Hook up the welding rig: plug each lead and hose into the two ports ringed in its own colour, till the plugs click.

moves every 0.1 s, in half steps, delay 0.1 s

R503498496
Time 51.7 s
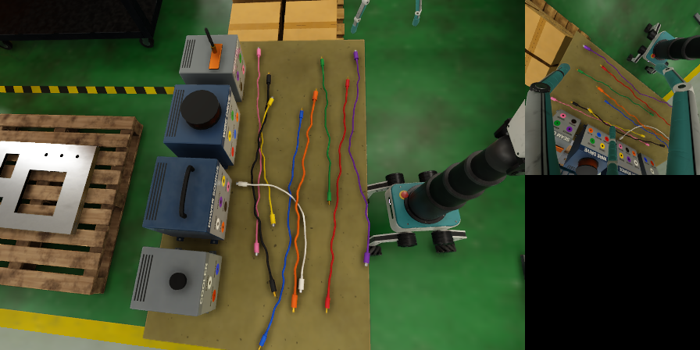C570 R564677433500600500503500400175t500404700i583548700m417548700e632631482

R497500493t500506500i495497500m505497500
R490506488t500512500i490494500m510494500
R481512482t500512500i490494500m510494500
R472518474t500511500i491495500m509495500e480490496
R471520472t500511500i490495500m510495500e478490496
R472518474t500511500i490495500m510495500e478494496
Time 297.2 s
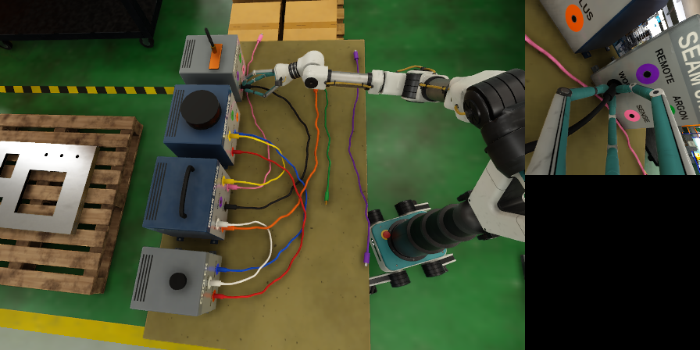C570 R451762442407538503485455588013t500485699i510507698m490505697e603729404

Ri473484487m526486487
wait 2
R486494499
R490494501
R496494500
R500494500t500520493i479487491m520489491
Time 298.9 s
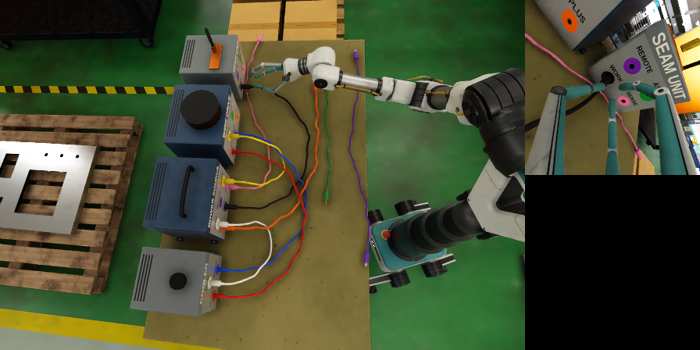C570 R466755446412542520499456590031t500477699i519511699m481511699e611737392

R589494525499546490500
R589496525497546490500
R585496526497546490500i501500500
R579496524497542492500e487528427
R562496518497534494500
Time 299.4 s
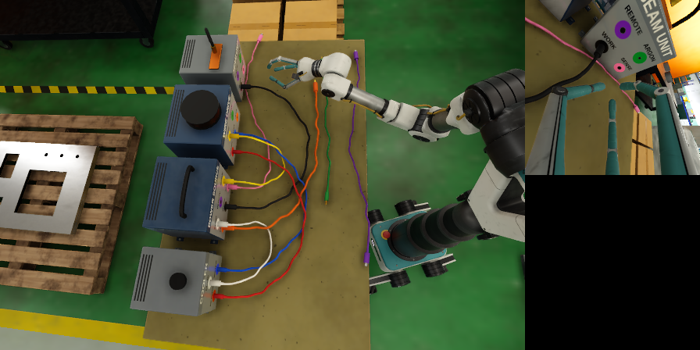C570 R484755453425548544524457587033t500477700i520511699m480511699e611746372

R546496514498524496500
R527496507498514496500
R515498505500508498500
hold
hold
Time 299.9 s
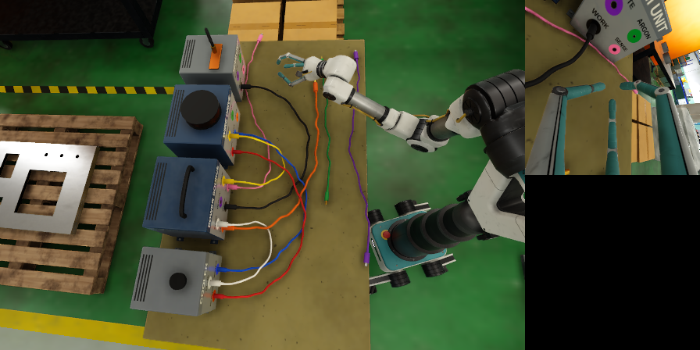C570 R489755455429550550531458585033t500477700i520512699m480511699e610748367

R502496498
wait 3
R500498498
hold
hold
R502496498
R502496498
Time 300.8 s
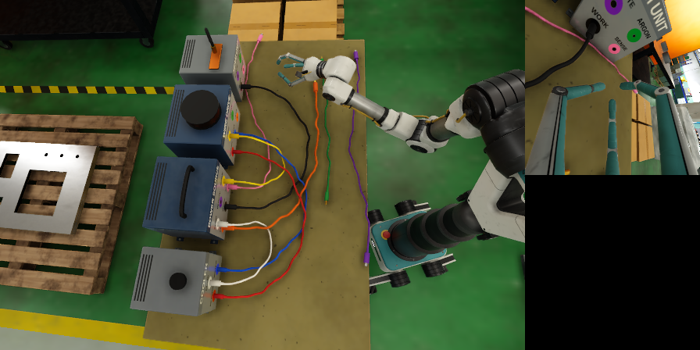C570 R488755455430550550531458585033t500477700i520512699m480511699e609748367

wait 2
B498497500
B493485500
B485471500
B480459500
B479457500
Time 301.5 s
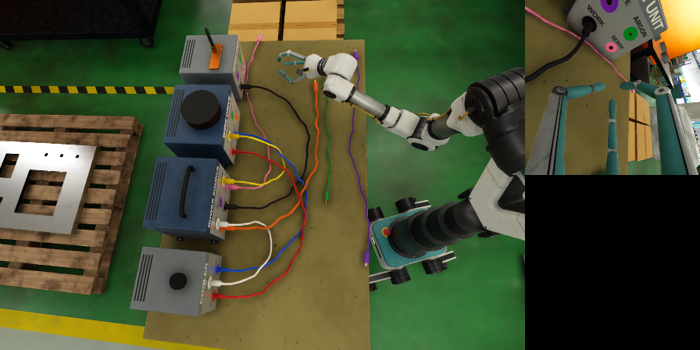C570 R491753461430549551531457585033t500477700i520511699m480511699e611748378

B483464500
B490480500
hold
hold
hold
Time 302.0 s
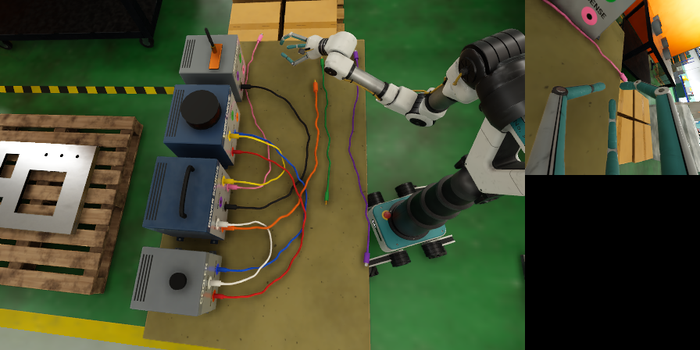C570 R492756479430550550531458585033t500477700i520511699m480511699e614748388

hold
hold
hold
hold
hold
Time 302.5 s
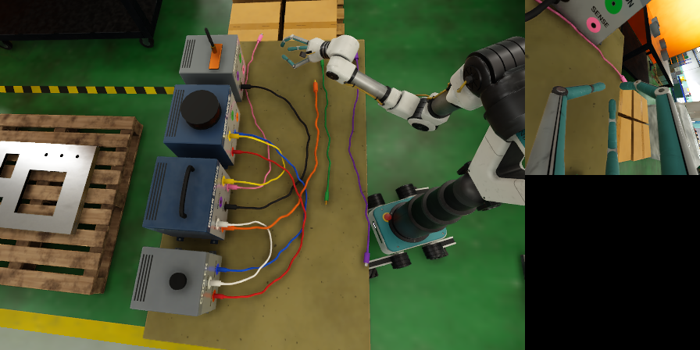C570 R493755476430550551531458585033t500477700i520511699m480511699e613748389

hold
hold
hold
hold
hold
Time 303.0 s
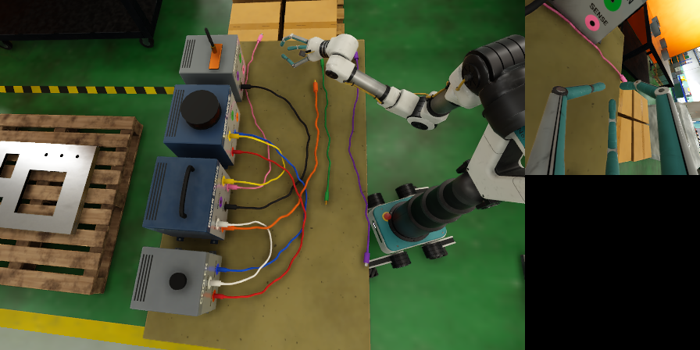C570 R493755476430550550531458585033t500477700i520511699m480511699e614748389

R496498504500506500500
R489498509498512498500
R478498518498522496500
R467498527495532494500
R459500534493540493500
